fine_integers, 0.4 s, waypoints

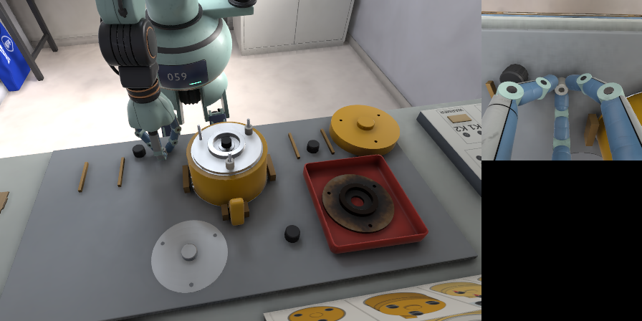R 380 -56 29, 1 0 -100, 49 87 0, 11, tips 0 -14 147, 11 7 147, -12 7 146. Base. Camera 881 52 518, -66 9 -74, 16 99 -2
38010,-5650,2882,7946,30315,38,1084,0,-1359,14664,1119,691,14687,-1180,660,14634,0,0,0

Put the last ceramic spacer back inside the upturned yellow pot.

38037,-5508,4491,7946,30315,37,0,0,-743,14397,231,114,14232,-580,320,14318,-14,10,0
